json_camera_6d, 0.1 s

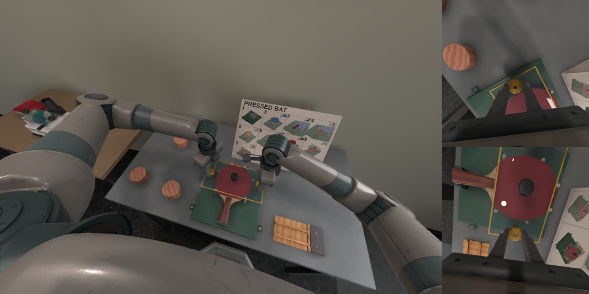R 173 163 704, 0 61 79, 23 -77 60, 35. L -49 110 744, 0 61 79, 61 -63 48, 35. Base. Camera 1564, 0 -61 -79
{"right": {"position": [0.173, 0.163, 0.704], "rotation": [-0.974, -0.175, 0.142, 0.225, -0.769, 0.598], "gripper": 0.035}, "left": {"position": [-0.049, 0.110, 0.744], "rotation": [-0.793, -0.482, 0.373, 0.610, -0.628, 0.484], "gripper": 0.035}, "base": [0.000, 0.000, 0.000]}

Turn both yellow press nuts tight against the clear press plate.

{"right": {"position": [0.173, 0.162, 0.703], "rotation": [-0.977, -0.167, 0.136, 0.215, -0.771, 0.600], "gripper": 0.045}, "left": {"position": [-0.050, 0.109, 0.744], "rotation": [-0.748, -0.525, 0.406, 0.663, -0.592, 0.458], "gripper": 0.031}, "base": [0.000, 0.000, 0.000]}
